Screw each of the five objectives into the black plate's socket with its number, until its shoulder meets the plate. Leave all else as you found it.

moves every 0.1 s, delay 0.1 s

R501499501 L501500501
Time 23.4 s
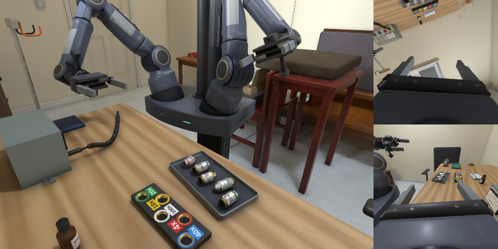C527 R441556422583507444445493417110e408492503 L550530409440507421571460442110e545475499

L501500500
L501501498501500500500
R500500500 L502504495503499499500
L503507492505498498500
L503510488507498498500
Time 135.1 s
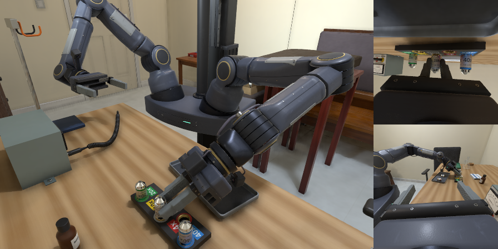C527 R441556421583507444445493417110e408492503 L486585329421553469537500407022e592538395

L500500501500500500510
hold
hold
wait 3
L500499501501500499500
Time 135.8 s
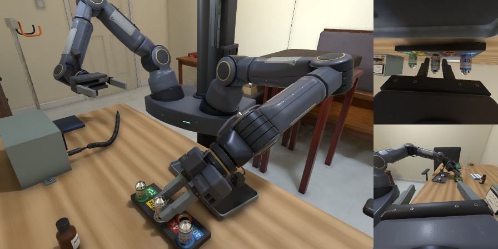C527 R441556421583507444445493417110e408492503 L486585329421553469537500407032e592538395

L500499501503499497500
L500499501506498492500
L500499502509497487500
L500500502512496482500
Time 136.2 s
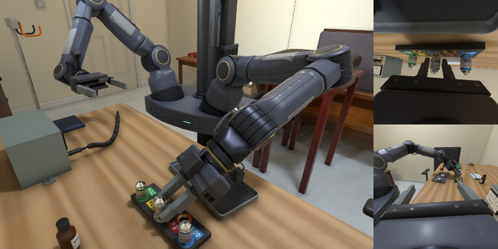C527 R441556421583507444445493417110e408492503 L486585329426561471539503408032e589534394

L501500501514494479500
L501500501515493477500
L502500501515492476500
L501500501514492475500
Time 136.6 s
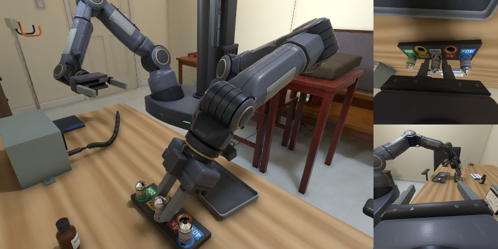C527 R441556421583507444444493417110e408492503 L486586329451585481548508413032e574519392

L501500501513491475500
L501500502512490477500
L501500502511490479500
L501501502508492483500
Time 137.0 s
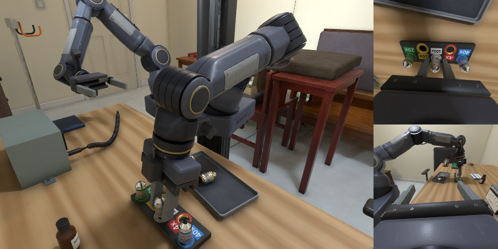C527 R441556421583507444444493417110e408492503 L487586329485599494562505422032e553516388

L500501502505494489500
L501500501502497494500
L501500501501499497500
hold
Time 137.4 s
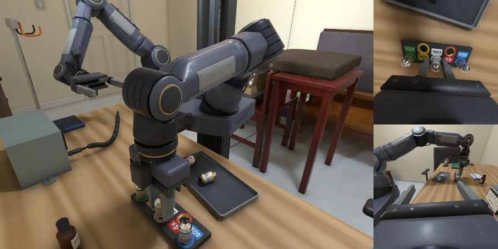C527 R441556421583507444444493417110e408492503 L487586329500600500568500427032e541519386

hold
hold
L500499501500500500487
hold
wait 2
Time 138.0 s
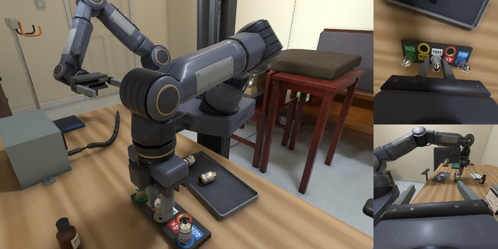C527 R441556421583507444445493417110e408492503 L487586329500600501568500427028e540519386

hold
hold
L500499501500512500495
L500499501500534500500
L500499501500549501500
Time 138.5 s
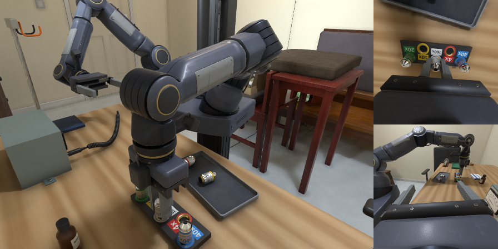C527 R441556421583507444445493417110e408492503 L487586329501600500563500423023e540520386

L500499501500554501500
L500499501500555500500
L500499502500556500500
L500499502500556500500
